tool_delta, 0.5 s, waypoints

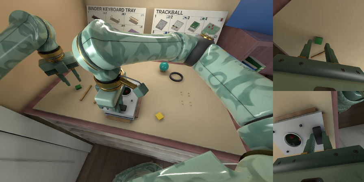R -65 293 166, 0 100 0, -20 0 -98, 22. L -298 306 307, 1 100 0, 82 -1 57, 38. Base. Head -16 51. Camera 363, 0 78 63, 100 0 0

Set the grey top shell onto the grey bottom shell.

R500500511500500500478 L500500500
